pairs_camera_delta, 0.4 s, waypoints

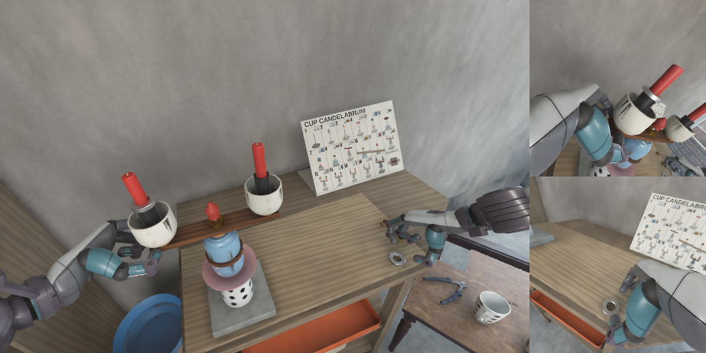R 395 211 674, -20 88 44, -47 -48 74, 33, tips 24 22 136, 24 94 138, 9 55 93. L -199 131 467, 92 6 40, 30 54 -78, 19, tips 24 -30 133, 26 -85 136, 9 -55 78. Camera 652, -10 -80 -59

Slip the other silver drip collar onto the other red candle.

R: position x=-11 y=+29 z=+15 rotation rx=+0.5 ry=-0.2 rz=+0.2 grip=-1 thumb thumb_x=+0 thumb_y=+0 thumb_z=+0 index index_x=+0 index_y=+0 index_z=+0 middle middle_x=+0 middle_y=+0 middle_z=+0 | L: position x=+0 y=+0 z=+0 grip=-15 thumb thumb_x=+0 thumb_y=-9 thumb_z=-3 index index_x=+2 index_y=+12 index_z=-4 middle middle_x=+0 middle_y=+0 middle_z=+0
